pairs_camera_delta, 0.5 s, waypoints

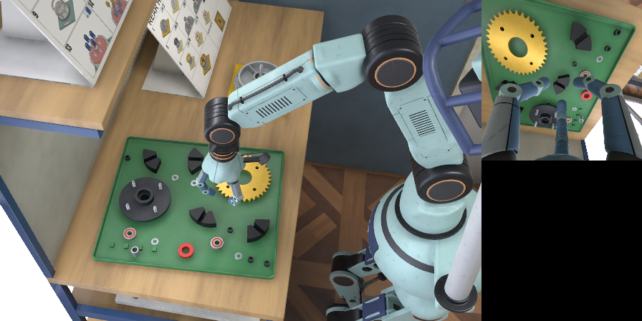R -38 69 1338, 0 58 81, -42 74 -53, 43, tips 0 -30 147, 25 15 147, -25 15 147. Base. Camera 1255, 1 -59 -81

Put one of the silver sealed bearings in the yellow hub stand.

position x=-20 y=+80 z=-9 rotation rx=-0.5 ry=-0.1 rz=+0.2 grip=-1 thumb thumb_x=+0 thumb_y=+0 thumb_z=+0 index index_x=+0 index_y=+0 index_z=+0 middle middle_x=+0 middle_y=+0 middle_z=+0 | base forward=+0 left=+0 turn_left=+0.0
